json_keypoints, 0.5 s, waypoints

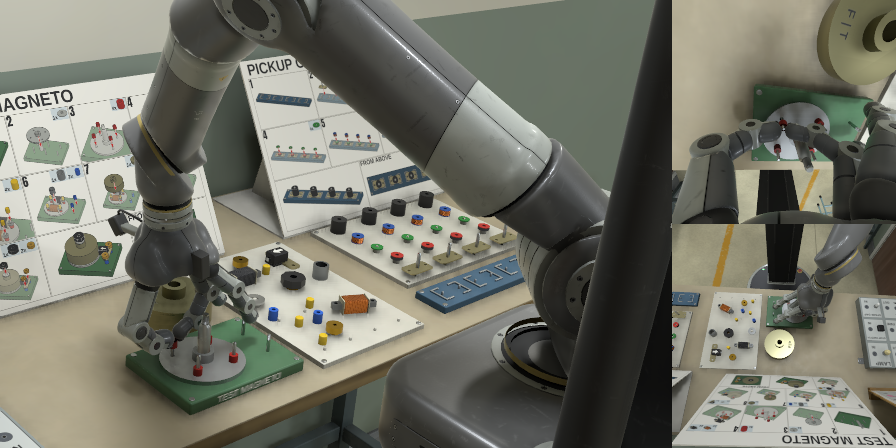R 570 78 40, 1 -12 -99, 8 -99 12, 4, tips 0 -15 158, 30 108 169, 0 12 160, -30 108 169. Camera -412 871 778, 62 -68 -40, -70 -71 11
{"arm": {"points": [569.3, 92.2, 159.1, 569.1, 89.7, 38.6, 571.1, 66.3, 41.4], "thumb": [0.0, -15.4, 158.3], "index": [30.3, 108.4, 168.8], "middle": [0.0, 11.6, 160.1], "ring": [-30.3, 108.0, 168.9]}}

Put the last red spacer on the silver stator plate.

{"arm": {"points": [568.8, 92.4, 145.1, 569.6, 87.6, 24.8, 571.3, 67.8, 27.3], "thumb": [0.0, -12.7, 157.0], "index": [30.3, 108.1, 169.0], "middle": [0.0, 8.1, 158.2], "ring": [-30.3, 107.8, 169.0]}}
